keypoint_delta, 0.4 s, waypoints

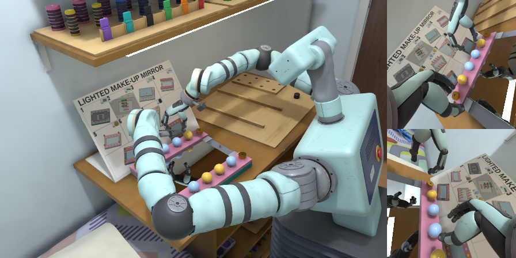R -93 645 962, 0 100 0, -100 0 4, 36, tips 13 15 105, 18 64 106, 3 63 105. L -174 639 811, 1 100 -1, 36 -1 -93, 36, tips 12 -15 104, 18 -64 105, 3 -63 105. Base. Camera 754, -3 56 83, 100 5 0

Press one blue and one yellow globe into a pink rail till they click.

R499501500497499500506500500t500500500i500500500m500499500 L499507575486501502512500499t500500500i500500500m500499500 B500500500
